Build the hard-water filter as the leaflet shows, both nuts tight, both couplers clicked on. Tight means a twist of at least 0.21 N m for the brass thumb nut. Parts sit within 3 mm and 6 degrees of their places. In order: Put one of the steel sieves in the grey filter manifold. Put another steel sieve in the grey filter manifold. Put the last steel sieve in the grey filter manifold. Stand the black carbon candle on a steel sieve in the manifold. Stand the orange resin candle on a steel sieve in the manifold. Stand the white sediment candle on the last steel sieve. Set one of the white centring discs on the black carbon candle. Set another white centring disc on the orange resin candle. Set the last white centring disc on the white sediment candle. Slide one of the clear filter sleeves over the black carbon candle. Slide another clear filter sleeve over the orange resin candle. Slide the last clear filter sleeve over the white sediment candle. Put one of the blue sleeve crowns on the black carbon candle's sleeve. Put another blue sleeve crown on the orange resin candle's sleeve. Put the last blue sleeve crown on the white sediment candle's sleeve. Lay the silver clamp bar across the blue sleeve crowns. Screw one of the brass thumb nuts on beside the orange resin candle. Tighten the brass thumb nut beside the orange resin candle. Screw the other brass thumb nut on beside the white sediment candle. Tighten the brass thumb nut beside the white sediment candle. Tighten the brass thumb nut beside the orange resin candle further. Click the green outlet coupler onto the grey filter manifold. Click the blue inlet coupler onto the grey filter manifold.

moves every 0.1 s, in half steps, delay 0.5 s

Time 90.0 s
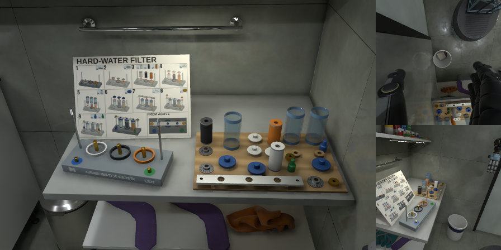C535 R578609309500600500402500521152t500408676i530590678m500590678r470590678e501469261

hold
B505500504
B518500515
B534501528
R499502511 B546502539
B552502543
B551502541
B543501535
B529501523
B514500510
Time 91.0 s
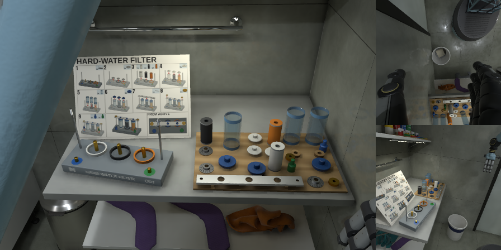C535 R576609326500600501401500515152t500408676i530590678m500590678r470590678e501469270

R501498492 B512500502
B522500498
B537500498
B549500497
B557500497
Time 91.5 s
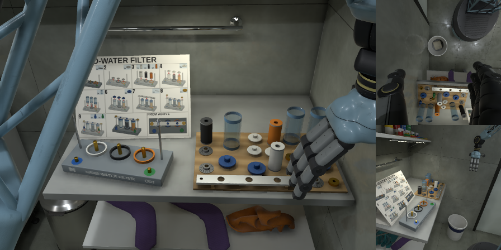C535 R567609364500600499400500503152t500408676i530590678m500590678r470590678e499469301

B561500496
B563500496
R500500500 B560500496
B553500496
B542500497
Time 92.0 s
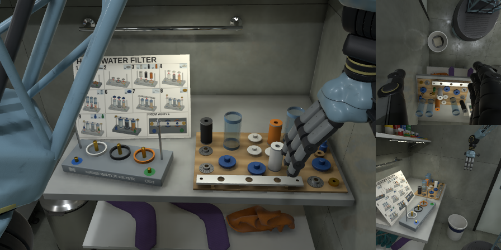C535 R568609379500600500400500504152t500408676i530590678m500590678r470590678e500469315

B529500498
B515500500
hold
hold
hold
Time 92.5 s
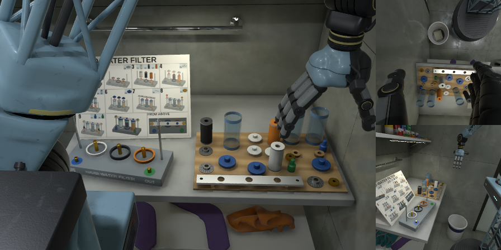C535 R571609408500600500400500505152t500408676i530590678m500590678r470590678e502469345

hold
R488498517 B500500500
R475496539
R459494570
R447494590
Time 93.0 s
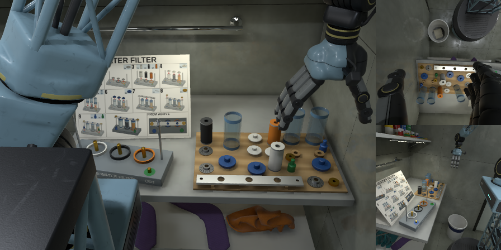C535 R571609412500600500400500505152t500408676i530590678m500590678r470590678e502469353

R439492599
R437492603
R437492603
R437492603
R440492598
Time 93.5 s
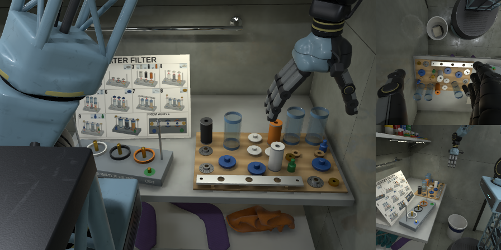C535 R565608423500600500400500505152t500408676i530590678m500590678r470590678e501469356

R446494588
R461494566
R475496542
R487498519
R495500507
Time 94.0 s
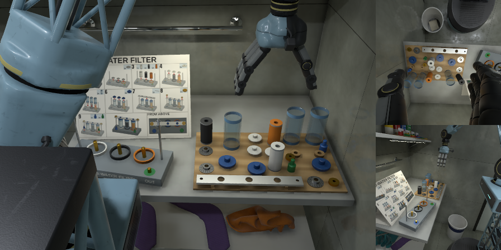C535 R549606449500600500400500506152t500408676i530590678m500590678r470590678e498471368

hold
hold
hold
hold
hold
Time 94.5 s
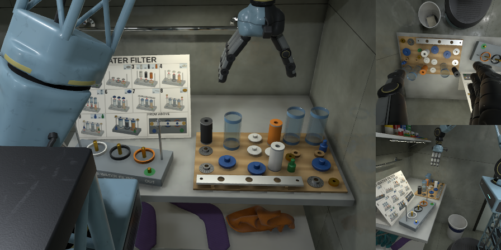C535 R541605462500600500400500505152t500408676i530590678m500590678r470590678e497473376

R500498500e498508494
Re495514491
Re492516491
Re491518492
Re490522490
Re488526489
Re488528489
Re488530489
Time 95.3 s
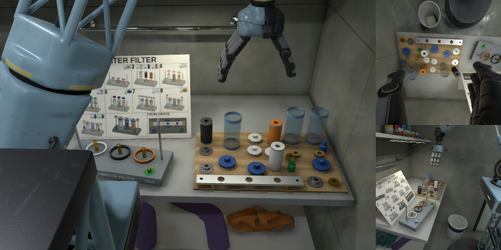C535 R541605462500600500400500505152t500408676i530590678m500590678r470590678e497474375

Re487532490
Re486532489
Re486534489
Re488536489
Re488536489
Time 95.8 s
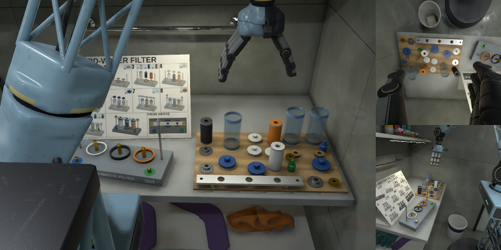C535 R542605462500600500400500505152t500408676i530590678m500590678r470590678e494480372

R500498500e487536490
Re488536492
Re491536492
Re491536492
Re492532494
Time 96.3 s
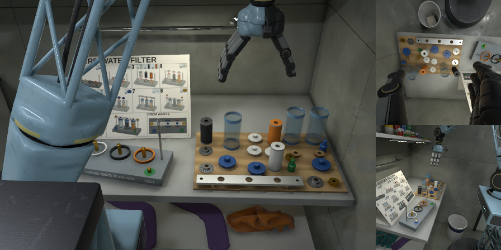C535 R541605462500600500400500505152t500408676i530590678m500590678r470590678e490489369

R500500500e493528495
Re495522497
Re496520498
R500502500
Re499510498
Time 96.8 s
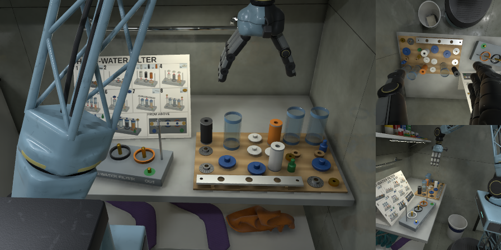C535 R541605462500600500400500505152t500408676i530590678m500590678r470590678e487498367

hold
hold
hold
hold
R494510499500502500500t500501500i500499500m500499500r500499500
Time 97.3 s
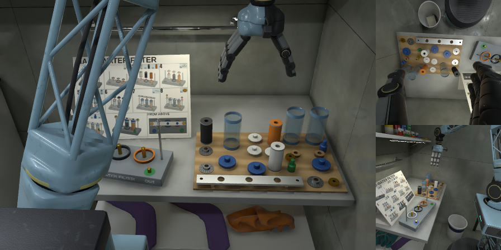C535 R541605462500600500400500505152t500408676i530590678m500590678r470590678e486503366

R492520499500504500500t500505500i500495500m500495500r500495500
R486532499500506500500t500508500i500492500m500492500r500492500
R482542500500510500500t500510500i500490500m500490500r500490500
R476552499500514500500t500510499i500490499m500490499r500490499
R472560497500514500500t500509499i500490499m500490499r500490499
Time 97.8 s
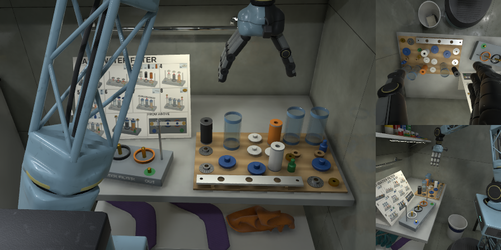C535 R542605462500600500400500505152t500408676i530590678m500590678r470590678e486504366

R470564498500514500500t500507500i500490500m500490500r500490500
R470566498500516500500t500506500i500490500m500490500r500490500
R470566498500516500500t500506500i500489500m500489500r500489500
R470566498500516500500t500507500i500489500m500489500r500489500
R472564497501516502500t500508499i500489500m500489500r500489500
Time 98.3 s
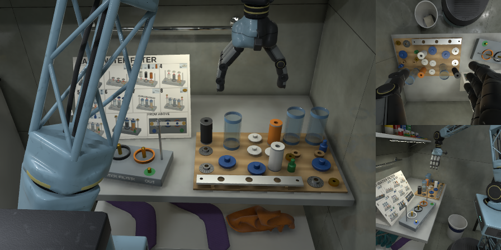C535 R538614462500600500401500513136t500419676i530578678m500578678r470578678e485504367

R470566498503516500500t500509499i500489500m500489500r500489500
R470566498502516499500t500509500i500489500m500489500r500489500
R469566497500516500500t500510500i500488500m500488500r500488500
R470564498500516500500t500510500i500488500m500488500r500488500
R470566498500516500500t500511500i500488500m500488500r500488500
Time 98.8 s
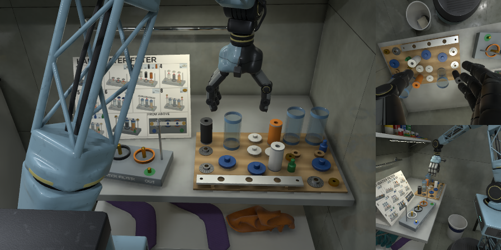C535 R530631461500600499404500527110t500429676i530562678m500562678r470562678e486506371

R469566500500516500500t500510500i500488500m500488500r500488500
R470566498502516499500t500510500i500488500m500488500r500488500
R471566496502516499500t500511500i500495500m500495500r500495500
R470564498500516500500t500512500i500495500m500495500r500495500
R472562500501516502500t500512500
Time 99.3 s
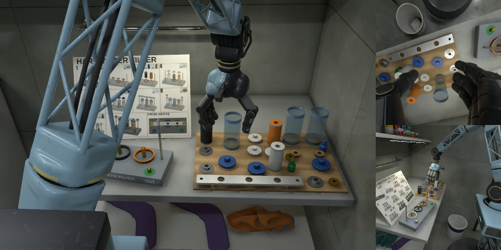C535 R522648461500600500409500541080t500441676i530545678m500545678r470545678e487508377

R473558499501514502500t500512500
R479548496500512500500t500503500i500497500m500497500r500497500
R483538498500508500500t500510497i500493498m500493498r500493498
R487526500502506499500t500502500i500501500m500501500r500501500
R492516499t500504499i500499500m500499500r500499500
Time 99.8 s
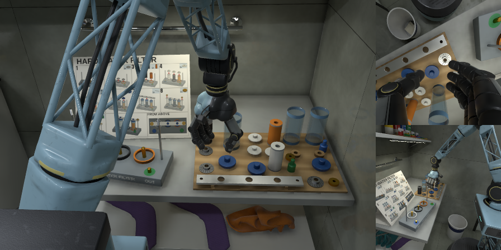C535 R515666460500600500416500554052t500456676i530531678m500531678r470531678e488513385

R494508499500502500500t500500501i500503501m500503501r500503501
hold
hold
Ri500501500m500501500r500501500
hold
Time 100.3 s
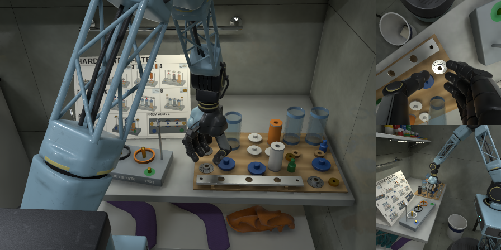C535 R509677460500600500422500562034t500469675i530526677m500526677r470526677e488517392

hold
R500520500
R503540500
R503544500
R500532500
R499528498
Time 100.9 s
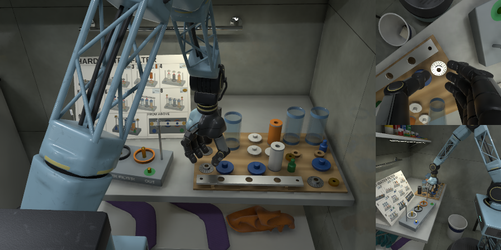C535 R509679460500600500422500563037t500468676i530529678m500529678r470529678e488517393

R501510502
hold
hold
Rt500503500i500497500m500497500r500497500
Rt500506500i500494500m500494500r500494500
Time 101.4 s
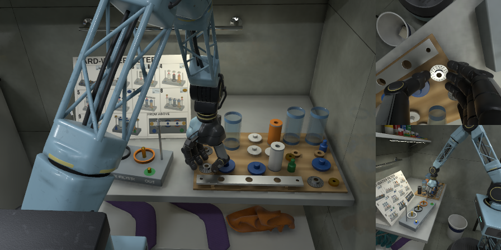C535 R509686460500600500422500563036t500469675i530528678m500528678r470528678e490521398

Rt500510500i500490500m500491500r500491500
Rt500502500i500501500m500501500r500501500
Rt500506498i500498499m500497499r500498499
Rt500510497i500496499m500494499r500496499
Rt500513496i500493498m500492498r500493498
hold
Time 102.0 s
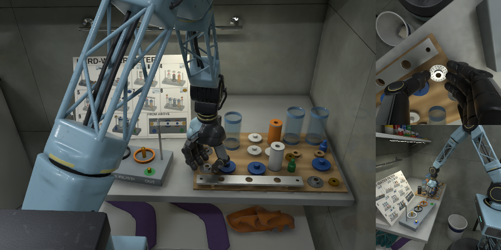C535 R509686460500600500422500563033t500470676i530526678m500527678r470526678e491521398

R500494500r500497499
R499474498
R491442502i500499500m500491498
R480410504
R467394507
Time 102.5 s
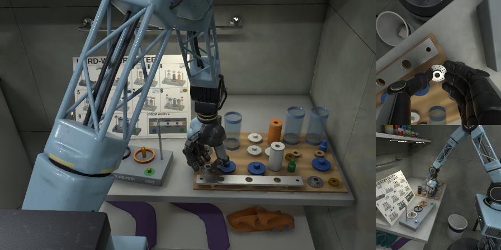C535 R509686460500600500422500563025t500476675i530519677m500524677r470520677e491521398

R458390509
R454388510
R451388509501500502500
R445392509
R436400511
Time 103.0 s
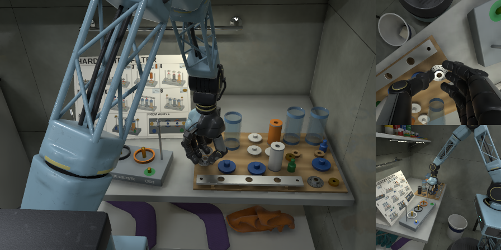C535 R507676460500600500422500563024t500479674i530517676m500527679r470517676e487516392

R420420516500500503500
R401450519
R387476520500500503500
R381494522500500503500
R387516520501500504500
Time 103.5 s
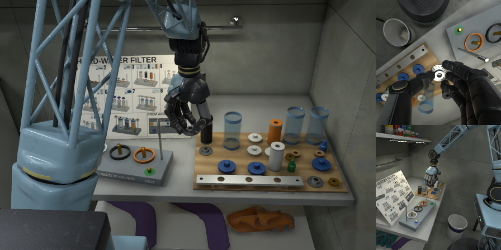C535 R495647462500600502422499563024t500480674i530516676m500527679r470517676e472503376

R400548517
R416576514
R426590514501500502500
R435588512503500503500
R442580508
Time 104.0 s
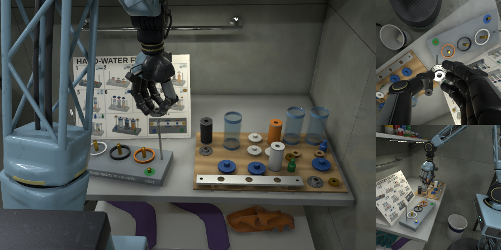C535 R470635467499600502422498563024t500480674i530516676m500527679r470517676e462500371

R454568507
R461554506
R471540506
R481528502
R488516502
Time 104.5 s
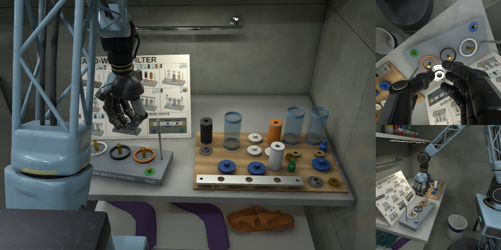C535 R448653471497600502422496563024t500480674i530516676m500527679r470517676e460505385

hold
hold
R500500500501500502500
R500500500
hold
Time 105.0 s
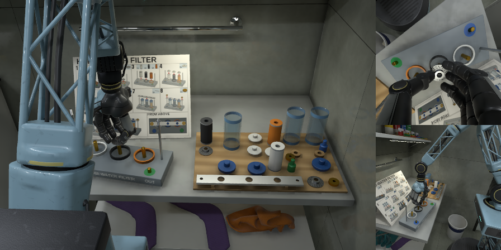C535 R438667472496600503422496563024t500480674i530516676m500527679r470517676e458510396

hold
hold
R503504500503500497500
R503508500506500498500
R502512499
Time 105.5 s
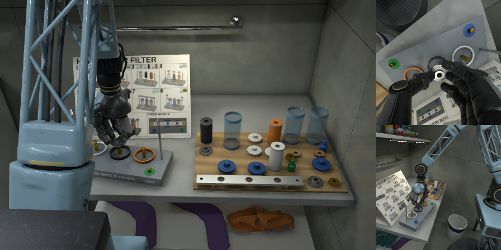C535 R438668472496600503422495563024t500480674i530516676m500527679r470517676e458511397

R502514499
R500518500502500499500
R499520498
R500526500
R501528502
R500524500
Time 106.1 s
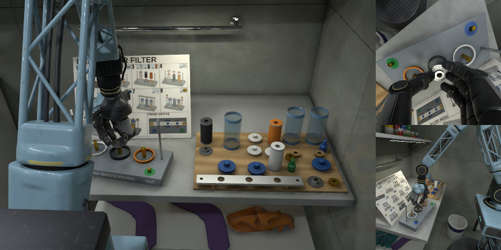C535 R438669472497600506422494563024t500480674i530516676m500527679r470517676e457511397

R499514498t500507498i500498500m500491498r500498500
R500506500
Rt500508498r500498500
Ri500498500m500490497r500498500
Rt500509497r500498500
